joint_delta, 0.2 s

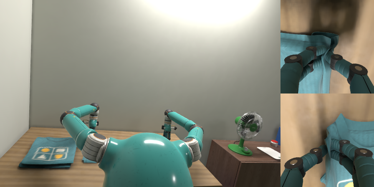R joints 101 65 -59 67 90 -104 -154, 598 -327 46, -15 0 -99, -99 0 15, 0, tips 0 -6 146, 12 11 147, -12 11 147. L joints 111 61 -75 68 -81 98 33, 601 263 48, -16 0 -99, 99 0 -16, 0, tips 0 3 146, 12 -9 148, -12 -12 143. Torso joints 356. Base. Camera -677 250 669, 96 -23 -18, -21 -97 14

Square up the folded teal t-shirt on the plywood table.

R510476494453494492477501t500524486i500481491m500481491 L502479495461498508481500t500478487i500523489m500506497 B500500500
